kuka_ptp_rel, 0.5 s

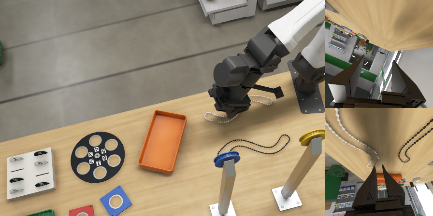R joints 23 -15 136 31 93 8, 306 -196 908, 45 14 -88, -26 96 2, 18. L joints -9 -75 164 26 80 9, 272 297 959, 91 -3 -41, -6 98 -21, 75. Camera 428 311 1805, 7 -51 -85, -99 3 -10

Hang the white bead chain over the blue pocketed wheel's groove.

R: PTP_REL {A1 0.54, A2 4.39, A3 2.96, A4 -6.11, A5 0.16, A6 -0.26}
